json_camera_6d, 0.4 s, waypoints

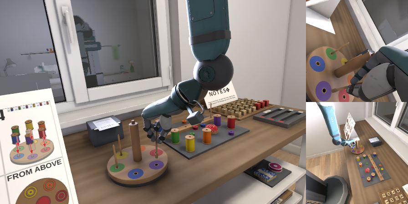R 9 100 494, -1 86 51, -91 -21 35, 0, tips 15 38 124, 16 56 125, 6 44 72. Base. Camera 323, -9 -96 -26
{"arm": {"position": [0.009, 0.100, 0.494], "rotation": [-0.409, 0.461, -0.788, -0.913, -0.213, 0.349], "gripper": 0.000, "thumb": [0.015, 0.038, 0.124], "index": [0.016, 0.056, 0.125], "middle": [0.006, 0.044, 0.072]}, "base": [0.000, 0.000, 0.000]}

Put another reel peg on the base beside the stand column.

{"arm": {"position": [-0.054, 0.119, 0.459], "rotation": [-0.305, 0.449, -0.840, -0.952, -0.176, 0.251], "gripper": 0.000, "thumb": [0.015, 0.040, 0.123], "index": [0.016, 0.055, 0.125], "middle": [0.006, 0.044, 0.073]}, "base": [0.000, 0.000, 0.000]}
